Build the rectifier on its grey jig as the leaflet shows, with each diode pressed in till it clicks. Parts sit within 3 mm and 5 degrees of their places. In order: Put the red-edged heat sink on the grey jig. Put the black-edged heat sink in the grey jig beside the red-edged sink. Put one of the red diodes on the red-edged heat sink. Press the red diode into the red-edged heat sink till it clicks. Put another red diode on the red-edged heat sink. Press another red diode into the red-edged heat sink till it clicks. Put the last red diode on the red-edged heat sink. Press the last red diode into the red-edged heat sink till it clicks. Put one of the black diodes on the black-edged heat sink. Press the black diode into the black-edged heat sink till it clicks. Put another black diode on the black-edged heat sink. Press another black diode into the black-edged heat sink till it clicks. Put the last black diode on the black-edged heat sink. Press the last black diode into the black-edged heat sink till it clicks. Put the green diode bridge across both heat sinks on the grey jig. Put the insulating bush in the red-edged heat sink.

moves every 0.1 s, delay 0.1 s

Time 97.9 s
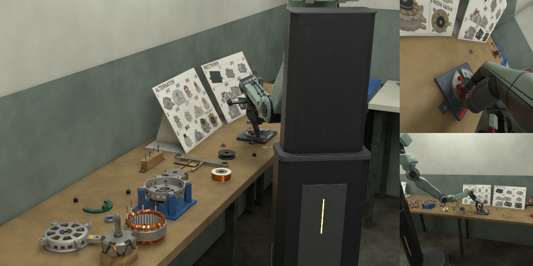C518 R566710886524597491512507599004t519539649i521573650m508552582r487549573e571652777

Rt501493500i499507500m500499504r500499505
Rt501498500i500502500m500500506r500499505
Ri500499500m500500503r500500504
Rt500502500m500500503
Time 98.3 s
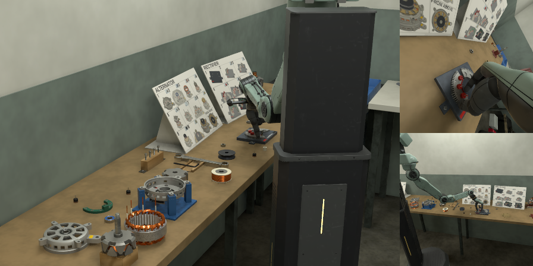C518 R566711886524597490512507599014t519533649i521580650m508552585r487548576e571652777

Rm500501502
hold
hold
R499495499503500500500t500503500i500497500
R498491498505499499500t500505500i500495500
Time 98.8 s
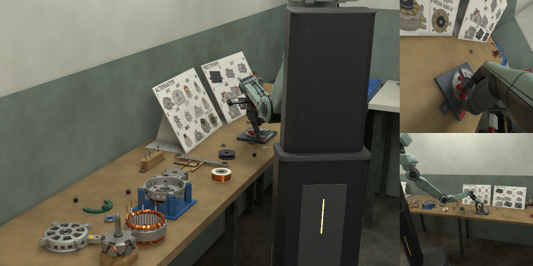C518 R566711886524597490512507599012t520535649i521578650m508553589r487548579e571652777

R499493498506499499500
R500497498506499499500t500504500i501495500
R500500498506499499500t500504500i501495500
R499500499505499500500t500504500i501495500
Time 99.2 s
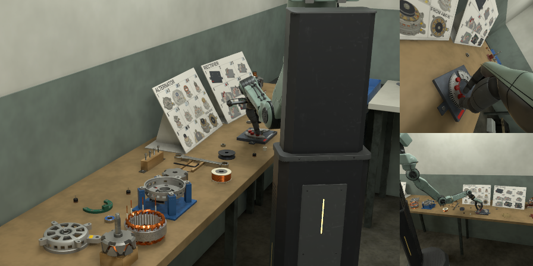C518 R565708886525597500511497599004t520540649i521572650m508553590r487548579e571656772

R499500499504499500500t499504500i500495500
R500501499503500499500t499504500i500495500
Rt499504500i500495500
R500502500t500505500i501495500
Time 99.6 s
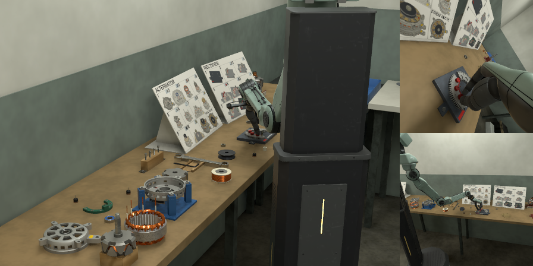C518 R565708886526596506510491599000t519545649i522566650m508553590r487548579e572659768

R500505500t500505500
R500507500t501502499i501497499
R501509499t502505498i501494498m500500498r500500499
R501511499t502509497i501490496m500499496r500500496
